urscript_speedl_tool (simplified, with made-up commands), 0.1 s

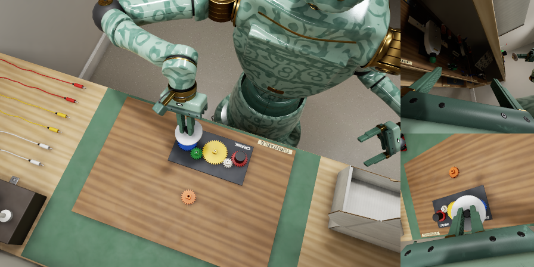R -29 793 321, 5 91 -41, -91 21 36, 14. L 590 1030 336, -87 24 -42, -45 -74 50, 110. Base. Camera 1739, 1 93 36, 100 -1 0

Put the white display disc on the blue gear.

right: speedl(in_tool([-0.006, 0.006, 0.010, -0.28, 0.09, 0.35]), a=5)
right: rq_move(255)
left: speedl(in_tool([0.000, 0.000, 0.000, 0.00, 0.00, 0.00]), a=5)
left: rq_move(0)
set_base([0.000, 0.000, 0.00])
